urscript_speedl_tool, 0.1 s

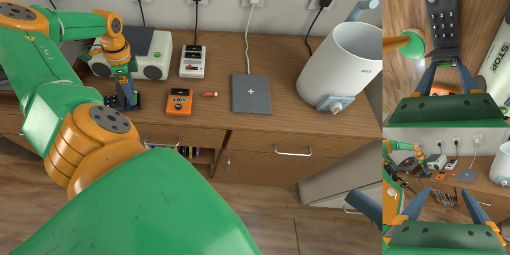R 233 252 51, -43 43 79, 89 32 32, 80. L -189 501 400, 1 100 -10, -17 10 98, 49. Camera 543, 0 87 49, 100 0 0

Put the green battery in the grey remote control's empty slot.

speedl(in_tool([0.000, 0.000, 0.000, 0.00, 0.00, 0.00]), a=5) # right
rq_move(0) # right
speedl(in_tool([0.000, 0.002, 0.028, 0.00, 0.00, 0.00]), a=5) # left
rq_move(131) # left
